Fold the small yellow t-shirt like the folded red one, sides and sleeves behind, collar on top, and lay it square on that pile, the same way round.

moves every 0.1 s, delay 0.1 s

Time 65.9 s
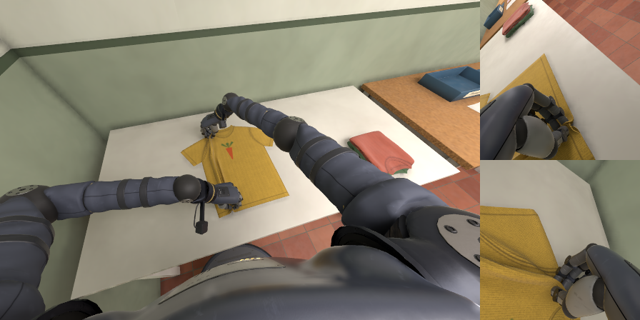C556 R467649385499600500401499511001t516544621i521560624m504560624r488558622l472559609e537581325 L494648298500600501404501472000t516456621i521441624m504442624r488443622l472442609e393586276 E487555

Lt503477488i499517493m500506498
Ri500484494m500493497l500499500 L499504500r500501500l500501500
Rt503525487l500499500 Li499518493m500506497
Rr500499499
Lt503476488m500506498
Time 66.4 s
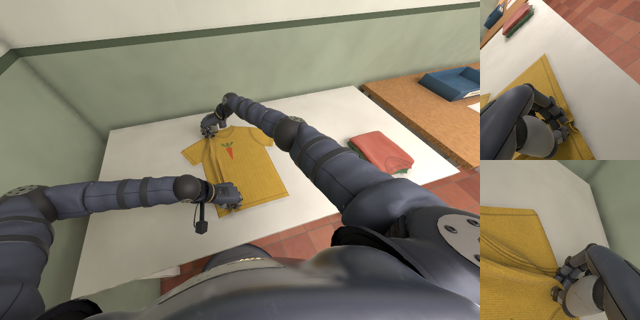C556 R467649385499600500401499511000t516544622i521559625m504559624r487557622l472558609e537581325 L494648298501600501404501472000t517456621i522441625m504443624r488445622l472444609e393586276 E487555

Lr500501500
Rr500499500 Ll500501500
Li498518493m501506498
R501504499 L499503499t502476487r500501500
R501503499 L499501499i498519493
R501499500m500492497 L499498500t503476487m500506497r500501500l500501500
R501493500 L499492500t503476487m500507497
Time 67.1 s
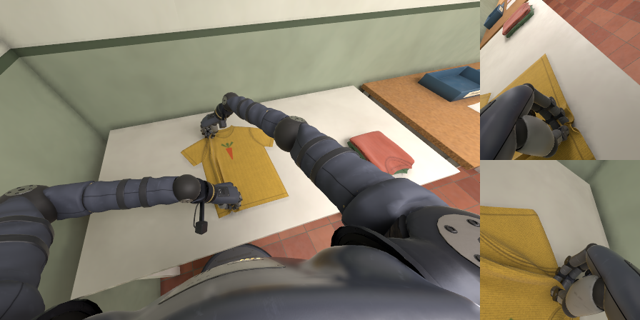C556 R467649385499600500401499511000t516544622i521559625m504559624r487556622l472558609e537581324 L494648297500600501404500472000t516455621i521441625m505444624r488446622l472445609e393586276 E487555

R500486500 L500486500i498520492r500502500
R500480499l500499500 L501481499
R501477499i499483494r500499500 L501477499t504477488
R501475500 L500475499l500501500
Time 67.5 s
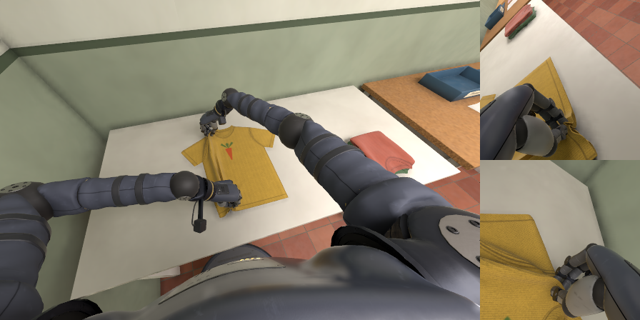C556 R467643384500600500401500511000t516544622i521560625m503559625r487556622l472558609e541579326 L494642297500600500404500472000t514453621i519441626m504445624r488448622l472446609e393583277 E487555

R500473499 L500473499
R499473498t503526487i498483493 L500473499t505477488i502521491m500506497
R500474498m501492497r500499500 L501473499
R501473498t503526486 L501474498m501507497r500501500
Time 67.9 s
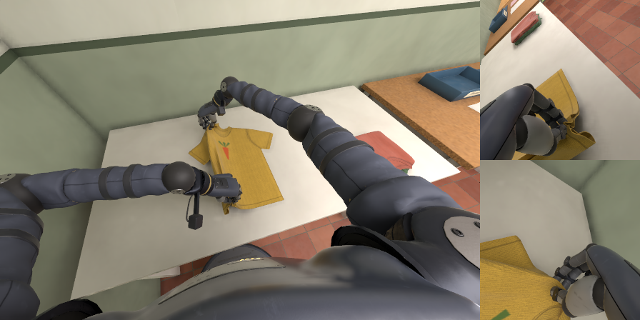C556 R467632384500600500401500511000t516544622i522559625m503559625r487555622l472557609e546574328 L494631297500600500404500472000t515453621i520441626m504445624r488448622l472446609e392577279 E487555

R501473498t503526486i499482493l500499500e508484505 L501474498l500501500
R500473498t503527486r500499500 L500474498i494516493e499483505
R500474498 L501474498m500505498e500481506
R501474498 L501474498
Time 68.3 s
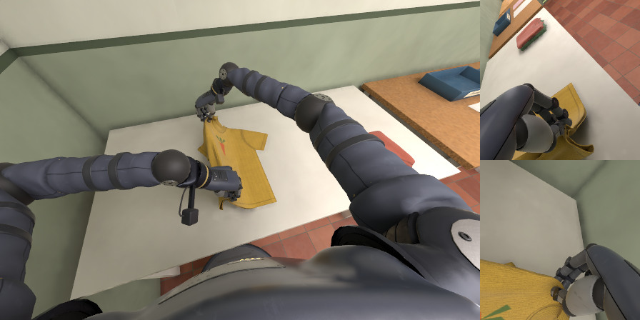C556 R467620383500600500401500511000t516544622i520560625m504558625r487555622l472556609e549568330 L494619296500600500404500472000t515446618i524446625m504447623r488449622l472447609e391571281 E487555

R501473497m500491496 L501473498i500518492
R500473497 L501473498t506484491
R500473498 L500474497
R500474498 L500474498r500501500
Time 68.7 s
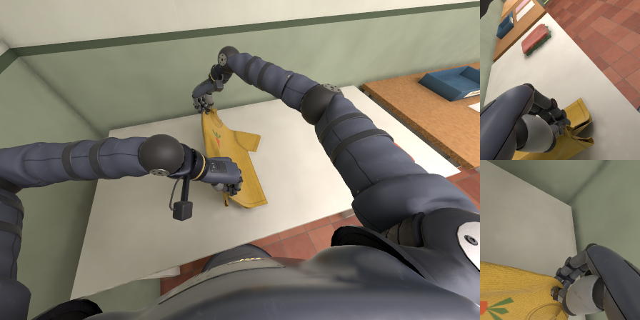C556 R468608382500600500401500511000t516544623i520560625m503558625r487554622l472556609e552563331 L494607295500600500404500471000t515444618i524448625m504446624r488449622l472447609e391563283 E487555

R499474497 L499474498i496510495
R498474497 L498475498m501506498
R498483498 L498484498
Lt504488493m501506497r500499500
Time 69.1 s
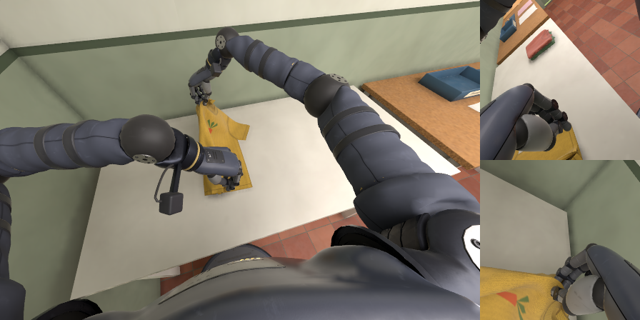C556 R467597381500600500401500511000t516544623i520560625m503558625r487554622l472556609e552557331 L494596294500600500404500471000t514442617i522451623m504446624r488450622l472447609e391556283 E487555

L500500500i498511495
R500500500 Lt504489494m501506497
L500500500t502497497i499506498m501504498
Lt500504501i498502501m500502500
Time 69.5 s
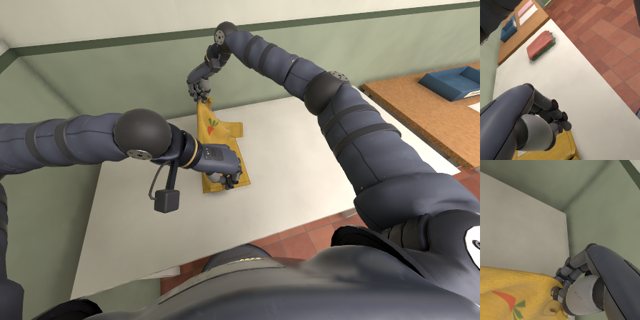C556 R467595381500600500401500511000t516544623i520560625m503558625r487554622l472556609e552556331 L494594294500600500404500471000t515442617i523451623m504446624r488449622l472447609e391555283 E487555

Lt499512504i499498502m500499501
Lt499513504i499497502
Lt499512504i500497501
Li501497501
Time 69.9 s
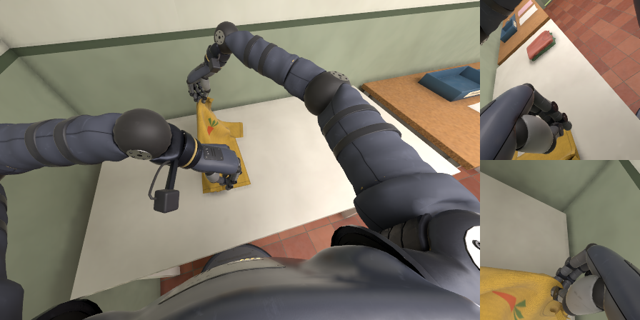C556 R467595381500600500401500511000t516544623i520560625m503558625r487554622l472556609e552556332 L494594294500600500404500472000t514445617i523450625m504447624r488449622l472447609e391555283 E487555

Lt498511503
hold
Lt497511503i501496501
Lt497511503
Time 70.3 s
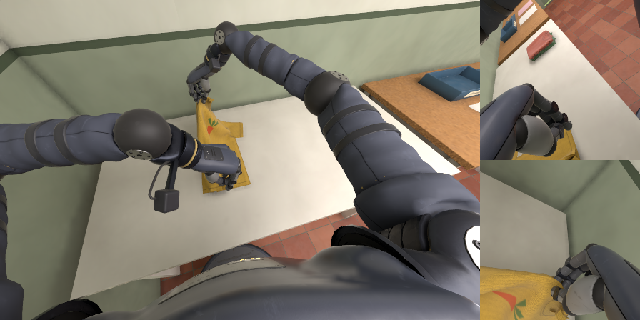C556 R467595381500600500401500511000t516544623i520560625m503558625r487554622l472556609e552556332 L494594294500600500404500471000t514447616i523450625m504448624r488449622l472447609e391555283 E487555

Lt496517504i502497501m500501502
Li502496502
Lt496517504
Lt496513502i500499500m500499501
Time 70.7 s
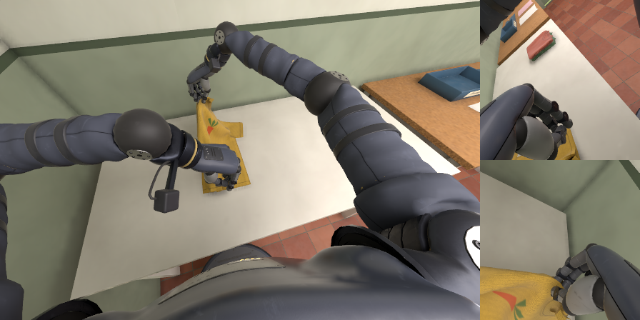C556 R467595381500600500401500511000t516544623i520560625m503558625r487554622l472556609e552556331 L494594294500600500404500471000t513459619i525446627m504450625r488449622l472447609e391555283 E487555

Lt499506501i498501500
Lt501507502i498502500
Lt503494499i498508497m500503498
Lt504481494i497515494m501506496
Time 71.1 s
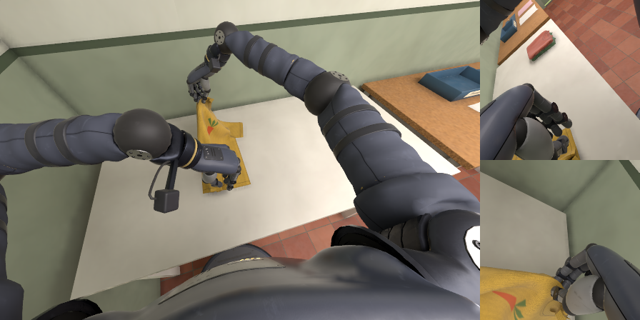C556 R467595381500600500401500511000t516544623i520560625m503558625r487554622l472556609e552556331 L494594294500600500404500471005t511469621i524448626m504450625r488449622l472447609e391555283 E487555

Lt505470488i497516492m501508495
Lt504478491i498509496
L499502501t503488495i500501499m500499499r499495501l499495501
L497504502t503509502i505485503m499485502r499482501l498485502
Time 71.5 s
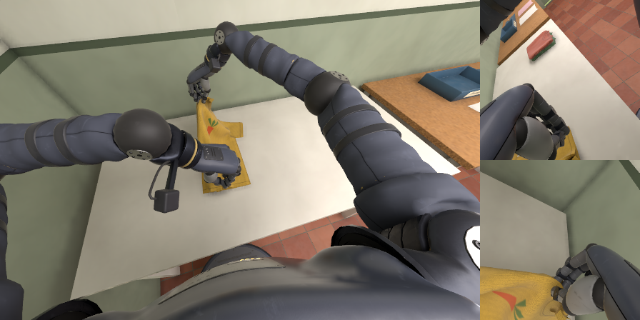C556 R467595381500600500401500511000t516544623i520560625m503558625r487554622l472556609e552556331 L494594294500600500404500472000t510458619i517454624m505451624r488449622l472447609e391555283 E487555

L494509505t502525503i505468504m499475502r499471501l499476501
L490514508t501528504i503468504m500473502r501479499l502476499
L487517510t500523502i500480500m500483500r501490499
L486520512t501511501i500488498m500491499r501495499l502492498
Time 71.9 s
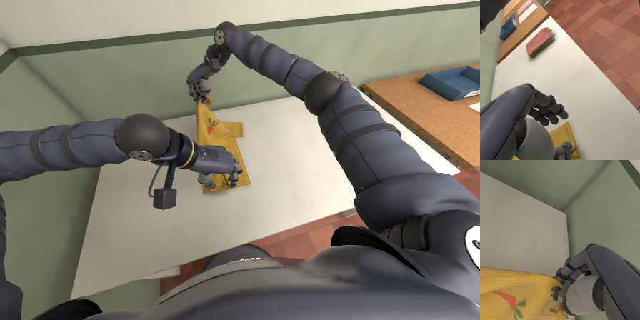C556 R467595381500600500401500511000t516544623i520560625m503558625r487554622l472556609e552556331 L490599297500600500404500472041t512481622i523426628m504425626r487423622l472422610e389558281 E487555

L485521513t501504501i499495498
L485522513t501500501l500499500
L485522512t501499501
L485521512
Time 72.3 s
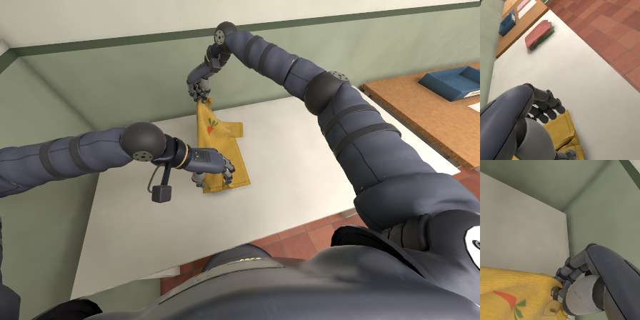C556 R467595381500600500401500511000t516544623i520560625m503558625r487554622l472556609e552556331 L484609303500600500404500472053t513488623i522419626m504420625r488419622l473417609e384564275 E487555

L485521512
L485521512t501499501i499500499
L485521513
L485522513
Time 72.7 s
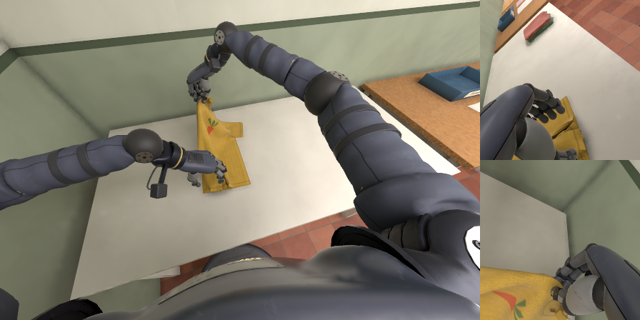C556 R467595381500600500401500511000t516544623i520560625m503558625r487554622l472556609e552556331 L477618308500600500404500471052t514487624i522420626m504420625r488419622l473417609e381568270 E487555

L485522512
L485521512e497504494
L487519511
L489516510
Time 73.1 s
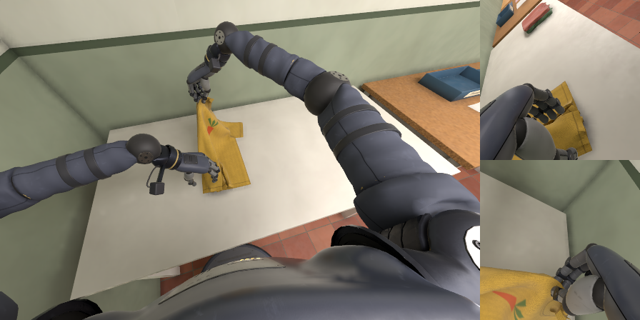C556 R467595381500600500401500511000t516544623i520560625m503558625r487554622l472556609e552556332 L470627313500600500404500471052t515486625i521419625m504420625r488419622l473417609e380571267 E487555

L491512507
L494508505
hold
hold
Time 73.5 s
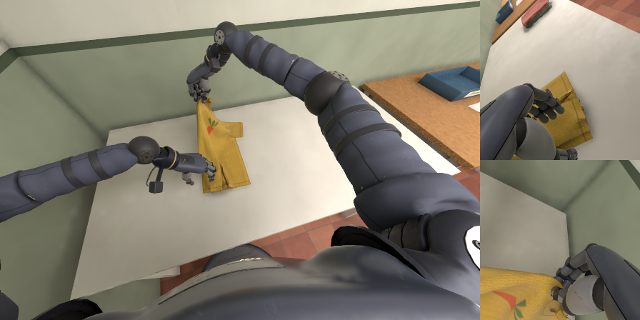C556 R467595381500600500401500511000t516544623i520560625m503558625r487554622l472556609e552556331 L467632316500600500404500471052t515486625i521419625m504420625r488419622l473417609e380573266 E487555

L500500500
L500500500
Lt500503500i500498500m500498500r500498500l500498500
L502500500500499500500t500506500i500495500m500495500r500495500
L505500500500497500500
L511500501500494500500l500498500
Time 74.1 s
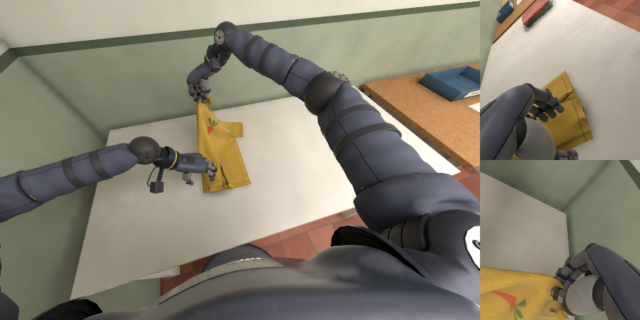C556 R467595381500600500401500511000t516545623i520560625m503558625r487554622l472556609e552556331 L468632317500600500405500470059t514490625i521416625m504417625r488416622l472415609e380573266 E487555

L517499502500491500500l500498500
L521500503500488500500l500498500
L524500504500486500500l500498500
L526500505500486500500l500499500
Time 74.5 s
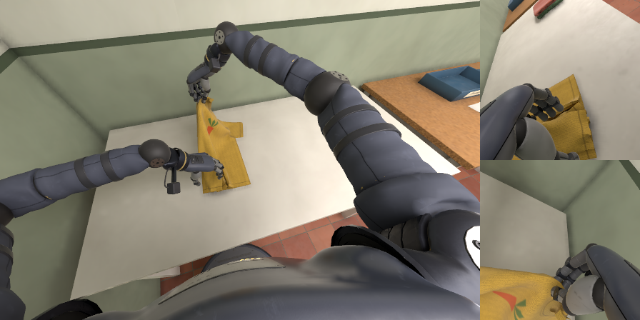C556 R467595381500600500401500511000t516545623i520560625m503558625r487554622l472556609e552556331 L475633318500600500410500456062t515492625i521415625m504415625r488414622l472413609e383575270 E487555

L526499506500486500500
L527500507500485500500
L527501508500485500500e524512518
L527504510500487500500e526512518
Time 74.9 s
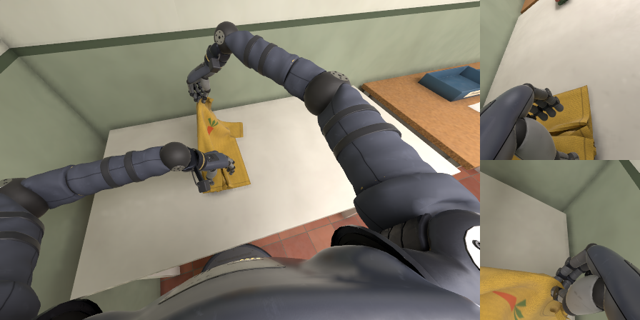C556 R467595381500600500401500511000t516545623i520560625m503558625r487554622l472556609e552556331 L487633321500600499422500437062t515492625i521415625m504415625r488414622l472412609e391580277 E487555

L527507512501488500500e528514516
L524511513501487500500
L521515513500487500500
R500500500 L514518509500490500500
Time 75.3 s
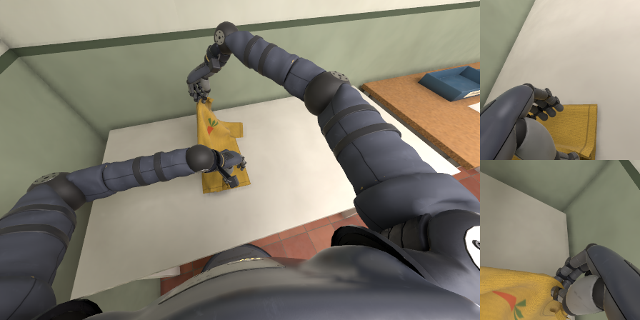C556 R467595381500600500401500511000t516545623i520560625m503558625r487554622l472556609e552556331 L498637326500600499436500423062t515492625i521415625m504415625r488414622l472412609e403586284 E487555

L508520505501493500500
L503517502501496500500
L501511501
L500505500500499500500
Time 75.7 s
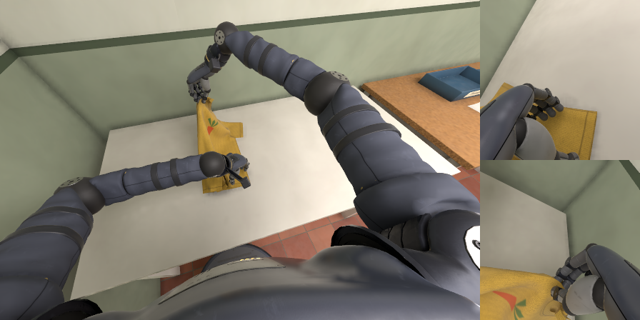C556 R467595381500600500401500511000t516545623i520560625m503558625r487554622l472556609e552556331 L501644328500600500443500418062t515492625i521414625m504415625r488414622l472412609e410593284 E487555

hold
hold
L500500500
L500503501
L501506501
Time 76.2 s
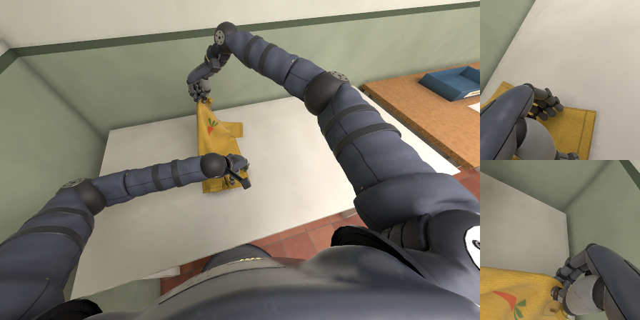C556 R467595381500600500401500511000t516545623i520560625m503558625r487554622l472556609e552556331 L501645328500600500444500417062t515492625i521414625m504415625r488414622l472412609e410594284 E487555

L501507501
L501507501
L501507501
L501506501
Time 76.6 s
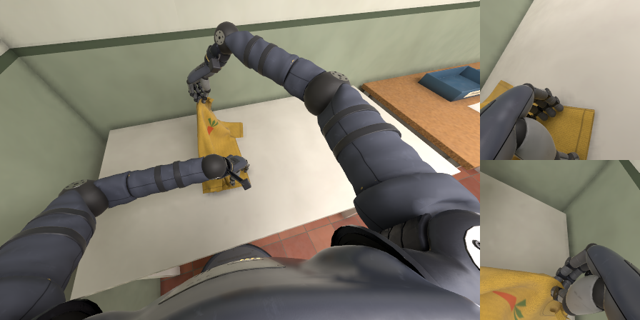C556 R467595381500600500401500511000t516545623i520560625m503558625r487554622l472556609e552556331 L502648329500600500444500417063t514492625i521414625m504415625r488414622l472412609e411595283 E487555

L501506500t501498500
L500505500m500498501
L500504500t502497500
Lt502496500m501497501
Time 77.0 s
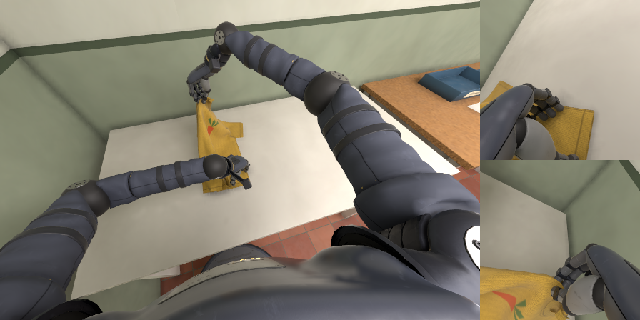C556 R467595381500600500401500511000t516545623i520560625m503558625r487554622l472556609e552557332 L502648330500600500444500417064t514494624i521415625m504416625r488414622l472412609e411595284 E487555

hold
Lt502496500m501496501
hold
L500503500t501496500
Lm500496501
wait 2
Lm499497501
Lt501496500i500502500m499498501
